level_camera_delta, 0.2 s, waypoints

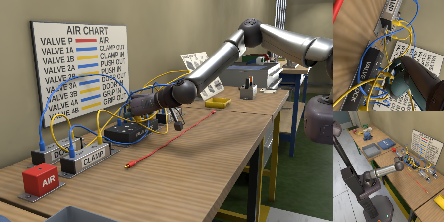R -121 271 1048, -37 42 83, -91 1 -42, 2, tips 19 34 106, 19 58 107, 6 45 63, -10 43 56, -22 42 51. Base. Camera 366, 0 24 97, 100 2 0

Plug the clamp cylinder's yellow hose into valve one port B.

R494509507500500500498t502513493i502486492m500500500r500499500l500500500 B500500500
